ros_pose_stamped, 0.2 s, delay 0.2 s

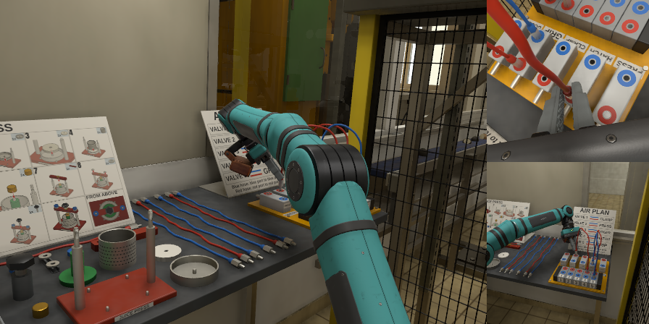R 747 -609 95, -50 -38 -78, -56 83 -4, 12. Base. Camera 99 385 402, 61 -76 -22, -78 -63 4
pose: {position: {x: 0.7468, y: -0.6085, z: 0.0950}, orientation: {x: 0.268, y: -0.903, z: 0.117, w: 0.314}}
gripper: {position: 0.0116}
base: {forward: 0.0000, left: 0.0000, turn_left: 0.000}

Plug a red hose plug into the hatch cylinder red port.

pose: {position: {x: 0.7463, y: -0.6076, z: 0.0864}, orientation: {x: 0.269, y: -0.904, z: 0.116, w: 0.311}}
gripper: {position: 0.0000}
